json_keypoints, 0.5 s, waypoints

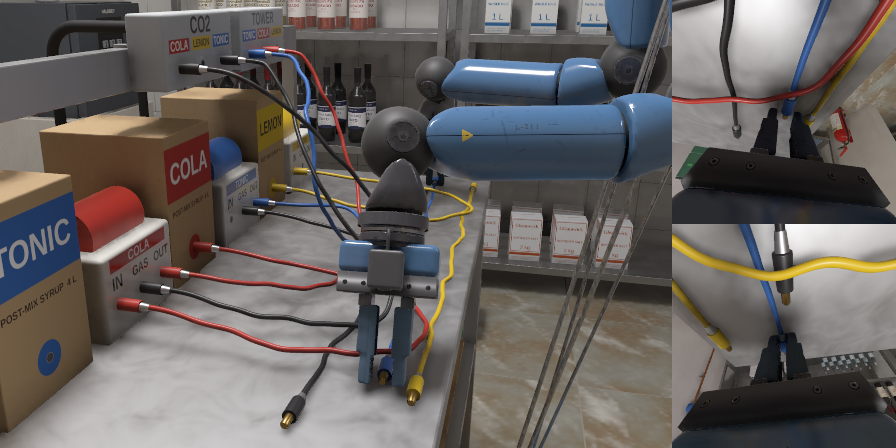R 357 -379 18, 2 -42 -91, 100 6 -1, 12. L 315 380 17, -3 42 -91, -100 -6 0, 21. Base. Camera 209 966 364, 24 -92 -31, -97 -25 0
{"right": {"points": [354.7, -328.0, 126.7, 340.7, -379.7, 18.1, 373.0, -377.9, 17.9]}, "left": {"points": [318.6, 329.6, 126.3, 294.9, 378.8, 17.5, 335.7, 381.4, 17.4]}, "base": [0.0, 0.0, 0.000]}

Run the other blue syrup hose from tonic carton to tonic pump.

{"right": {"points": [354.3, -328.1, 126.8, 346.6, -379.4, 18.2, 366.5, -378.3, 18.1]}, "left": {"points": [320.2, 297.3, 125.7, 296.5, 346.5, 16.9, 337.3, 349.0, 16.9]}, "base": [-0.1, 0.0, 0.000]}
